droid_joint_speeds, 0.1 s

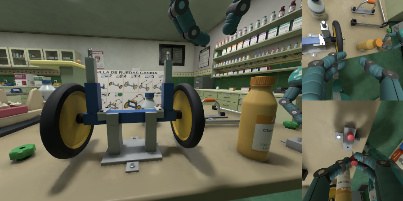R joints 38 89 -15 94 -68 102 8, 377 -424 994, -17 32 -93, -97 -22 10, 7, tips 0 -12 146, 12 11 146, -12 13 147. L joints 121 34 -61 113 -90 81 10, 348 -128 1158, 33 -39 -86, -22 -92 33, 26, tips 0 22 145, 12 -21 146, -12 -21 146. Torso joints 467. Base. Head -8 9. Camera 199 -13 1075, 98 -14 -15, -14 -99 0

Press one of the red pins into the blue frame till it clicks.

[1.08, -0.36, -0.74, -0.11, -0.10, 0.13, 0.48, 1.00, 0.000, 0.000, 0.000, 0.000, 0.000, 0.000, 0.000, 0.000, 0.000, 0.01, 0.00, 0.01, 0.00, 0.00, 0.01, 0.00, 0.79, 0.000, 0.000, 0.000, 0.000, 0.000, 0.000, 0.000, 0.000, 0.000, -0.003, 0.000, 0.000, 0.00, 0.00, 0.00]
